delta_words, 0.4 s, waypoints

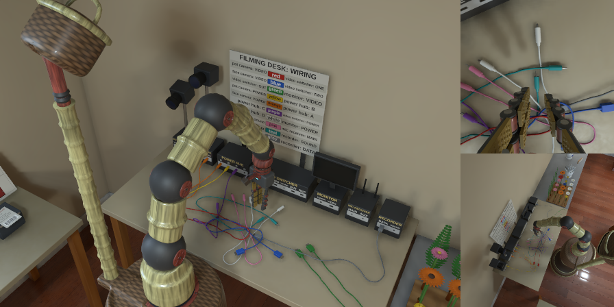R 104 1304 1302, -1 100 0, 64 0 -77, 24. Base. Camera 2271, -1 63 78, 100 1 0

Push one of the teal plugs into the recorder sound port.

R down 6 away 1 tipaway 0 B500500500
